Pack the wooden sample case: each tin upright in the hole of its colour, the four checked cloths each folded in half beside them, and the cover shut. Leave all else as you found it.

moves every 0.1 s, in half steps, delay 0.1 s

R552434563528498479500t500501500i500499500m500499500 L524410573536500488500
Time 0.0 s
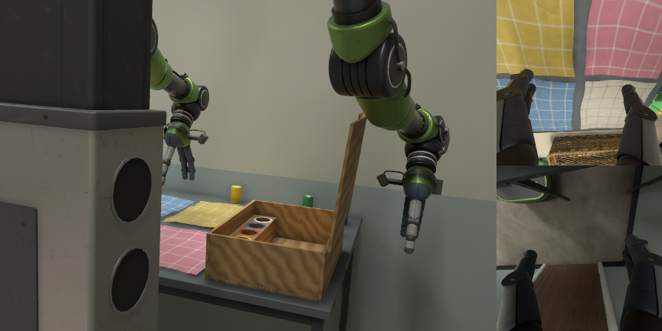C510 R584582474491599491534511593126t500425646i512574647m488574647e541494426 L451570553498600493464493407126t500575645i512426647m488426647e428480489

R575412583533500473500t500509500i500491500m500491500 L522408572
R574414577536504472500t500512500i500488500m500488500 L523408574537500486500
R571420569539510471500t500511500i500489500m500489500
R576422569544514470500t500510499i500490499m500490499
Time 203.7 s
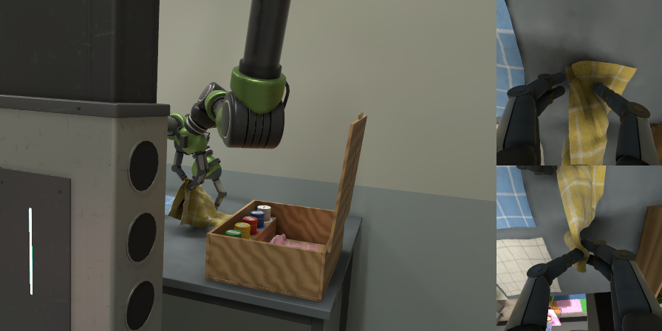C510 R461571542499600500593501464000t500498640i512509645m488510645e497520445 L470596576499600499595500468041t500530645i512472646m488471646e419512498

hold
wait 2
Lt500496500i500504500m500505500
hold
Lt500496500i500504500
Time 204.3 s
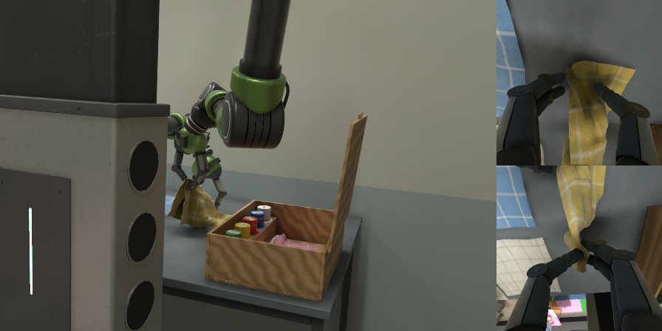C510 R461571542499600500593501464000t500498640i512509645m488510645e497520445 L470595576500600500595500468038t500528645i512473646m488473646e419512499

Lt500496500i500504500m500505500
Lt500496500i500504500m500505500
Lt500496500i500504500
Lt500496500i500504500m500505500
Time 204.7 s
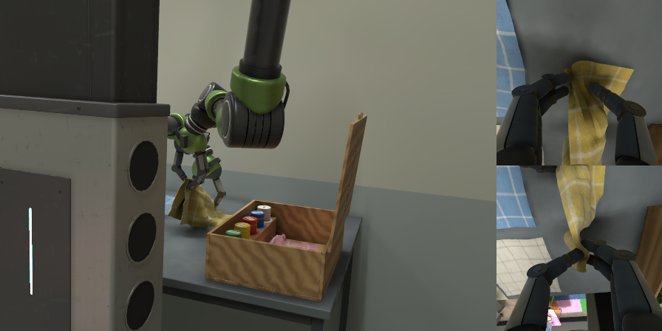C510 R461571542499600500593501464000t500498640i512509645m488510645e497520445 L470595576500600500595500468028t500523645i512478646m488479646e419512499

Lt500496500i500504500m500505500
Lt500496500i500504500
Lt500496500i500504500m500505500
Lt500496500i500504500m500505500
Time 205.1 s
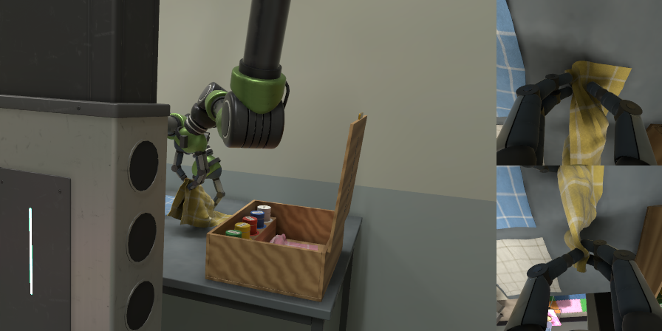C510 R461571542499600500593501464000t500498640i512509645m488510645e497520445 L470595576500600500595500468018t500519645i512483646m488484646e419512499

Lt500496500i500504500m500505500
Lt500496500i500504500m500505500
Lt500496500i500504500m500505500
Lt500496500i500504500m500505500
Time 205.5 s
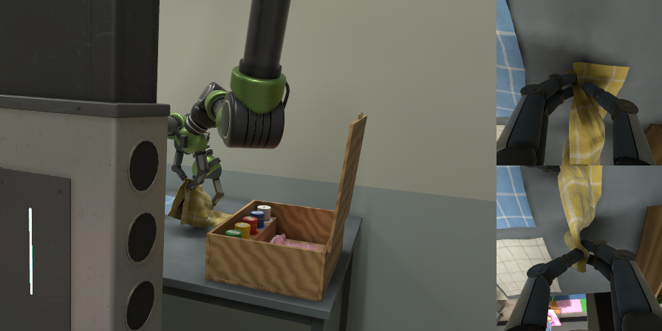C510 R461571542499600500593501464000t500498640i512509645m488510645e497520445 L470595576500600500595500468009t500514645i512487646m488489647e419512499

Lt500496500i500504500m500505500
Lt500496500i500504500m500505500
Lt500496500i500504500m500505499
Lt500496500i500504500m500506499
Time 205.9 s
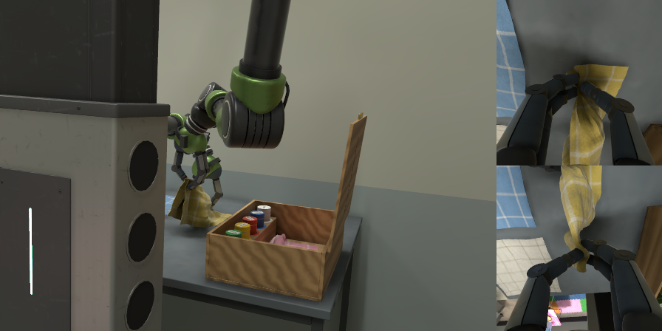C510 R461571542499600500593501464000t500498640i512509645m488510645e497520445 L470595576500600500595500468000t500510645i512492646m488494647e419512499

Lt500495500i500505500
Lt500494500i500505500
Lt500499499i500506500m500505499
Lt500493497i500505498m500507497
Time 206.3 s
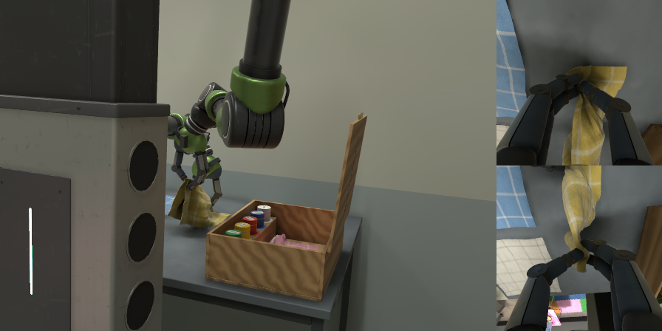C510 R461571542499600500593501464000t500498640i512509645m488510645e497520445 L470595576500600500595500468000t500509647i512494648m488495648e419512499

Lt500483491i500512494m500515493
Lt500474486i500518490m500521489
Lt500472483i500520488m500523487
Li500519489
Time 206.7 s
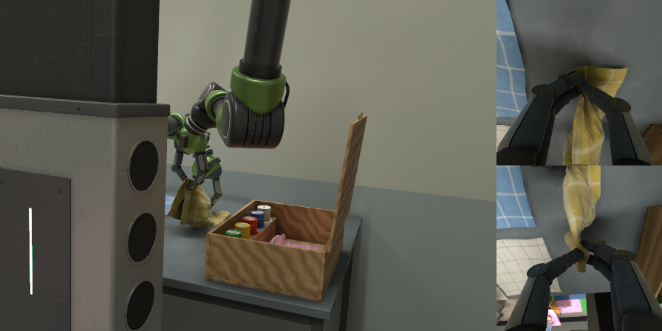C510 R461571542499600500593501464000t500498640i512509645m488510645e497520445 L470595576500600500595500468000t500508646i512497647m488496648e419512499

Lt500473484
Lm500522488
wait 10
Lt500477486i500516491m500519489
Lt500494494i500500497m500502496
Lt500515500i500484500m500484500
Lt500526501i500478501m500479500
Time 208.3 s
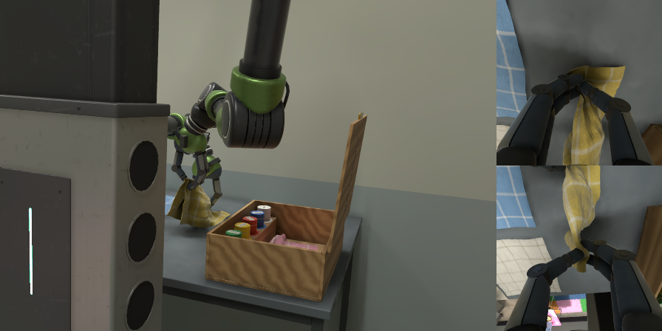C510 R461571542499600500593501464000t500498640i512509645m488510645e497520445 L470595576500600500595500468000t500508644i512495645m488495646e419512499

Lt500527501i500475501m500476500
Lt500515500i500482500m500482500
Lt500505500i500490500m500490500
hold
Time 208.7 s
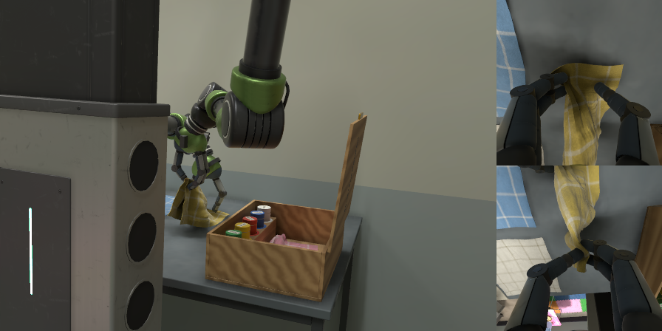C510 R461571542499600500593501464000t500498640i512509645m488510645e497520445 L470595576500600500595500468046t500534645i512470646m488471647e419512499

hold
Lt500499500
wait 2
R498500495 L520440543
R500500496 L518444542518502492500
R501498494 L515450538
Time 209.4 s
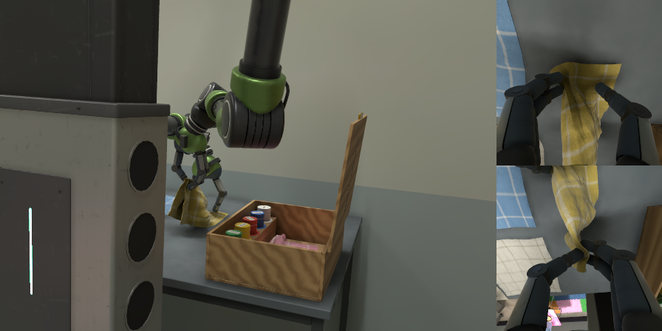C510 R461571542499600500593501464000t500498640i512509645m488510645e497520445 L470596576500600500595500467048t500533646i512468647m488468647e419513498

R503498495 L513452539521504491500
R503498495 L513452539
R503498495 L514448540521502491500
hold
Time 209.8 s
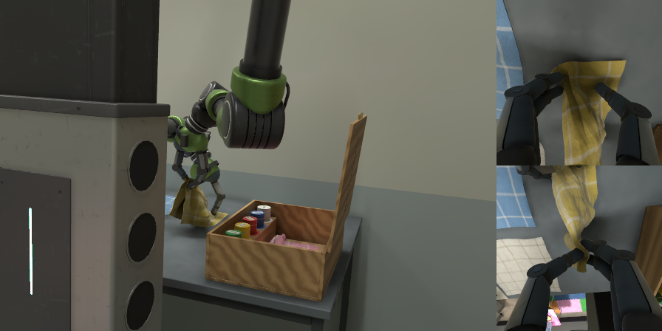C510 R462571542499600500593501464000t500498640i512509645m488510645e498520444 L468598575500600500594500466048t500533646i512468647m488468647e418513497

L519442545
hold
hold
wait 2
L520434543t500491500i500508500m500508500
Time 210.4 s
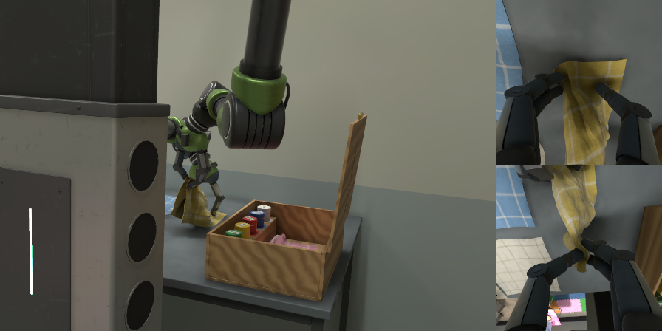C510 R462570542499600500593501464000t500498640i512509645m488510645e498520444 L468598574500600500594500466048t500533646i512468647m488468647e418513497

R498504495 L519430540518500492500t500496499i500503499m500503499
R498506495 L520422538517500494500t500486496i500511498m500511498
R501510494498500499500 L519416536516500493500t500477492i500518495m500518495
R502514492 L524414534514500492500t500476491i500519495m500519495
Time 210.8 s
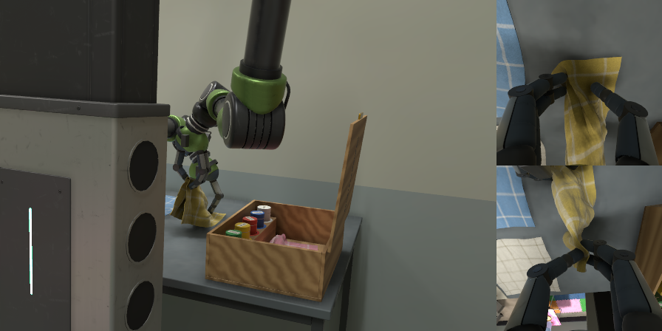C510 R462571542500600500593500464000t500498640i512509645m488510645e498520444 L468595574500600500594500466021t500518642i512479645m488480645e418514496

R505516491 L528414532511502488500t500482493i500516495m500516495
R505518491 L535418531510502483500t500492498i500510498m500510498
R506518490501500498500 L539422529508502477500t500500503i500503501m500503501
R506518490 L544426529509502475500t500504505i500498503m500500502
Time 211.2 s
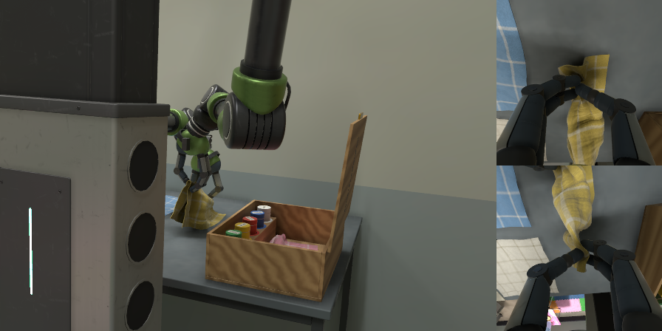C510 R463573541500600500593500464000t500498640i512509645m488510645e498520443 L471589574505600497594494465000t500503638i512494642m488492643e417514496

R507518488 L545426527508502473500t500505505i500497503m500499502
R507520488 L546426528508502473500t500505503i500497502m500498502
R509520489 L547426526508502473500t500515504i500488503m500488503
R509520489 L545428525508502473500m500489502
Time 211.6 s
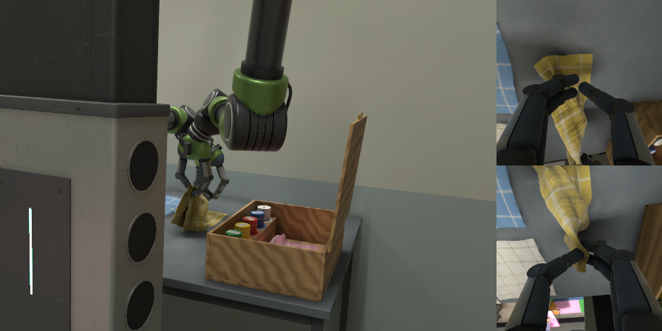C510 R465576539500600500593500464000t500498640i512509645m488510645e499521442 L477585573517598493592482465006t500511643i512488645m488488645e417513497

L537434528
hold
hold
hold
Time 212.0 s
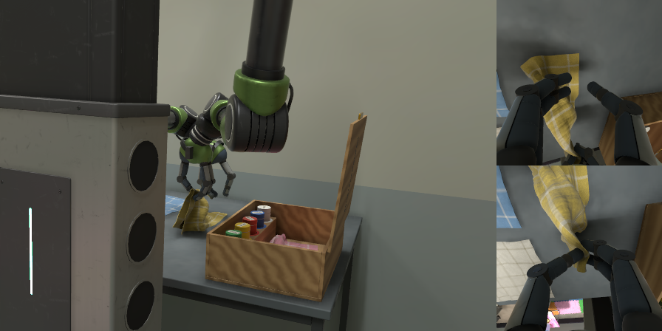C510 R466578539500600500593500464000t500498640i512509645m488510645e499521441 L480583572523597491590475465024t500521645i512480646m488480646e418513498

R500498496 L513450530
hold
hold
L513452530
Re496496553 L513462530e527468570
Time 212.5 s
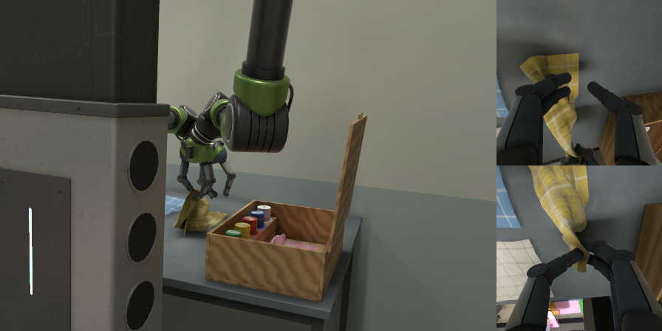C510 R466577539500600500593500464000t500498640i512509645m488510645e499521441 L480583572523597491590475465024t500521645i512480646m488480646e418513498

R497500496e496508553 L513474530e527478570
Re496520553 L513486530e527490570
Re496526553 L513494530515500494500e527496570
Re498528554 L512498527e526500569
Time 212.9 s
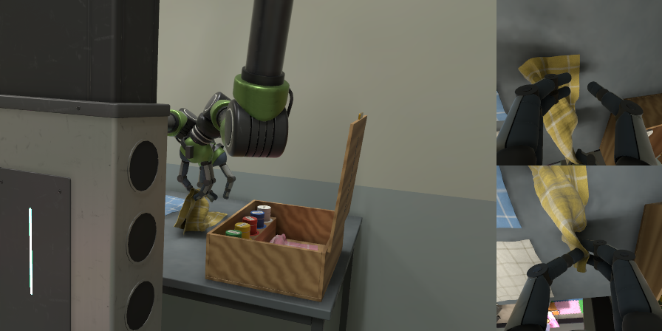C510 R466577539500600500593500464000t500498640i512509645m488510645e499526441 L480587573523597491590475465024t500521645i512480646m488480646e418518498

R499502497e498528554 L512496527e527500567
Re498522554 L512492527e527494567
Re496514553 L512484527e527486567
R499502497 L512472527e527474567
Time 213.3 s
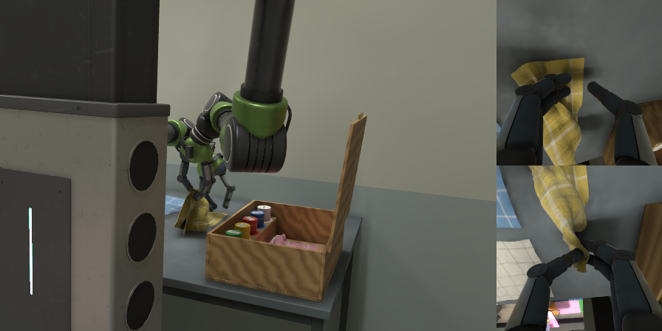C510 R466577539500600500593500464000t500498640i512509645m488510645e499532442 L480594572523597491590475465024t500521645i512480646m488480646e418524498

L512462527515500494500e527464567
hold
hold
L513452530
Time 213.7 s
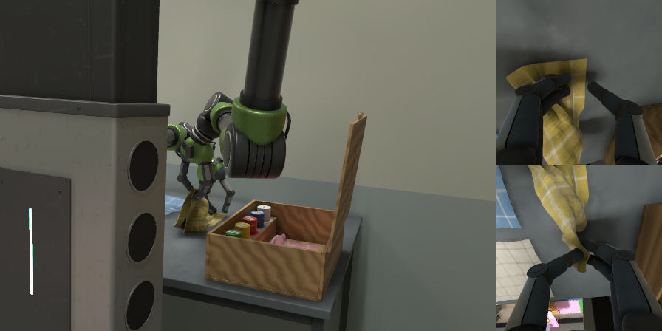C510 R466577539500600500593500464000t500498640i512509645m488510645e499533442 L480596572523597491590475465024t500521645i512480646m488480646e418525498

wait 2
R498504495 L516452529
R499506493 L522452530514500492500
R502510492 L528452532515500490500
R503512490 L533452532514500487500
R505512491 L532454534517500486500
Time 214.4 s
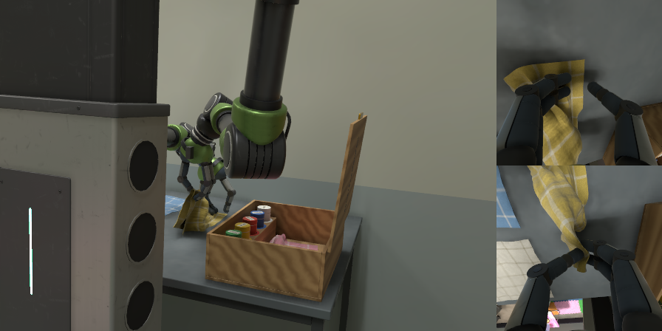C510 R466578538500600500593500464000t500498640i512509645m488510645e499533441 L481596572524597490590474465024t500521645i512480646m488480646e418525499

R502510492502500501500 L531456535517498486500
R501508494 L528454536
L523454538
R498504495500500500500 L518448537518500492500
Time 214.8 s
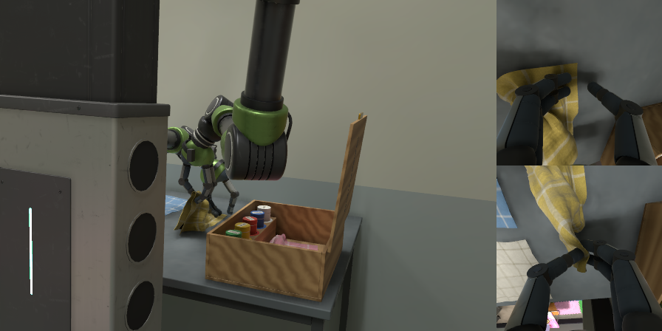C510 R467579538500600500593500464000t500498640i512509645m488510645e499533440 L484598572527596490590471466024t500521645i512480646m488480646e419524500

L518444537
hold
Li500499501m500499501
R499502497
hold
L523442538i500498501
R500504496 L526442535
R504504493 L535442531
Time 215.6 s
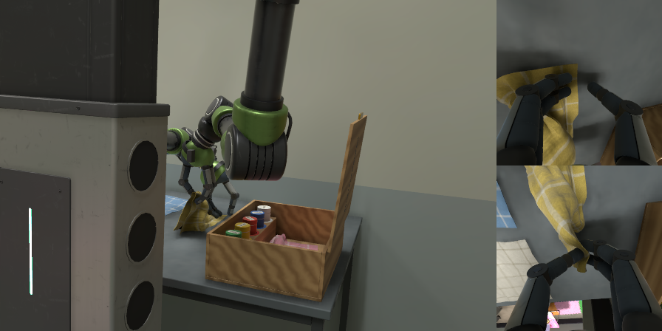C510 R467579538500600500593500464000t500498640i512509645m488510645e499533440 L484598572527596489590471466023t500521645i512481646m488481646e419524500

R507506492 L545442527i500498502m500498502
R509506491 L553442525
R509508491 L558442523
R509508491 L563442523
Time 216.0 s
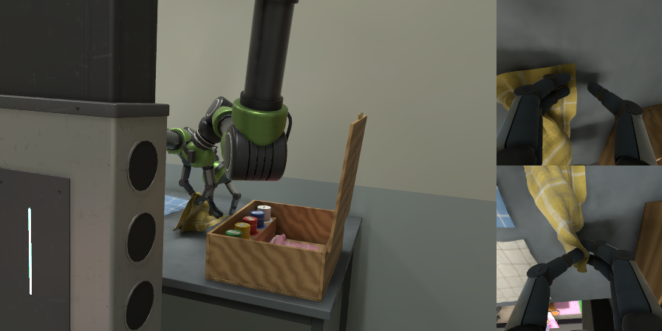C510 R468580537500600500593500464000t500498640i512509645m488510645e500534439 L485598571525596489590473467026t500521645i512478646m488478646e420524500

R511508492 L568444522519502486500m500502501
R511508492 L572444522i500503501
R512508491 L574444523m500506501
R503500499 L524444539518500492500i500507502m500508501 B500500500
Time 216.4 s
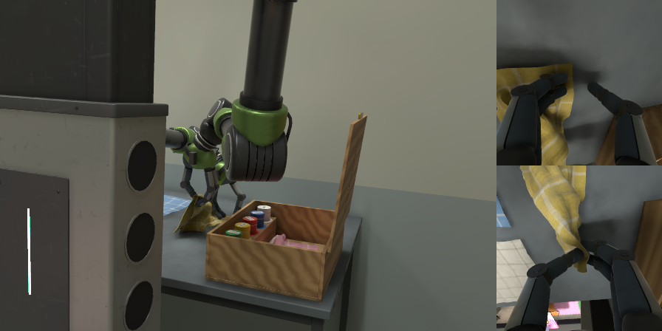C510 R469581536500600500593500464000t500498640i512509645m488510645e500534438 L489598569522597489591475467031t500521645i512474646m488473646e422523499

R502498501 L518444542i500509502m500511501
L519444545i500509502m500510501
hold
hold
